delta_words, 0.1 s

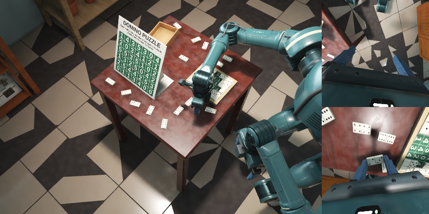R 118 1108 641, 0 100 0, 30 1 96, 47. L 239 919 325, 0 100 0, 18 0 -98, 110. Base. Camera 1879, -4 86 50, 100 4 0

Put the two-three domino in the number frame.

R right 14 up 4 away 68 ccw 26 close 10 L right 0
